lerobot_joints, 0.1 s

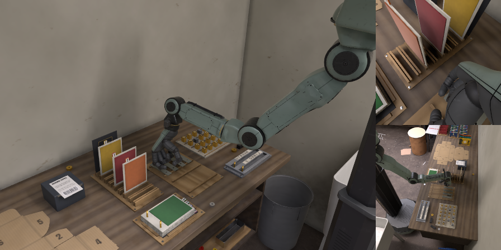R joints -25 31 69 16 -98 0, 542 307 63, -61 -7 -79, 65 52 -55, 19, tips 22 28 129, 23 79 130, 8 52 89, -13 48 79. Torso joints 756. Base. Camera -426 928 899, 71 -51 -48, -57 -82 3
{"j1.pos": -24.7, "j2.pos": 30.9, "j3.pos": 69.1, "j4.pos": 15.7, "j5.pos": -98.4, "j6.pos": -0.2, "grip.pos": 16, "thumb_x.pos": 21.9, "thumb_y.pos": 27.7, "thumb_z.pos": 128.5, "index_x.pos": 23.5, "index_y.pos": 79.0, "index_z.pos": 129.5, "middle_x.pos": 7.7, "middle_y.pos": 52.4, "middle_z.pos": 88.8, "ring_x.pos": -13.4, "ring_y.pos": 48.4, "ring_z.pos": 79.1, "t1.pos": 756.4, "forward.pos": 0.0, "left.pos": 0.0, "turn_left.pos": 0.0}

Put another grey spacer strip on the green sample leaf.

{"j1.pos": -23.5, "j2.pos": 34.2, "j3.pos": 62.6, "j4.pos": 19.3, "j5.pos": -95.1, "j6.pos": -15.1, "grip.pos": 15, "thumb_x.pos": 22.8, "thumb_y.pos": 29.8, "thumb_z.pos": 127.6, "index_x.pos": 23.5, "index_y.pos": 78.0, "index_z.pos": 129.5, "middle_x.pos": 7.7, "middle_y.pos": 52.4, "middle_z.pos": 89.8, "ring_x.pos": -13.4, "ring_y.pos": 48.1, "ring_z.pos": 80.5, "t1.pos": 756.4, "forward.pos": 0.0, "left.pos": 0.0, "turn_left.pos": 0.0}
